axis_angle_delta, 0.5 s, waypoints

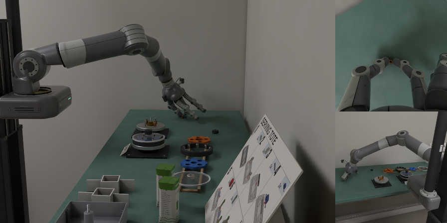R 613 526 26, 36 31 -88, 74 -67 7, 7, tips 0 -17 176, 30 123 158, 0 13 178, -30 122 158. Base. Camera 640 -1629 519, -5 97 -22, 100 5 0

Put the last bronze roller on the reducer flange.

position: -1.3 -2.6 2.9; rotation: -0.08 0.56 0.83 0.9; gripper: 0.0; thumb: 0.0 0.4 -0.1; index: 0.0 -1.3 1.0; middle: 0.0 -0.5 -0.1; ring: 0.0 -1.1 0.8
base: 0.0 0.0 0.0
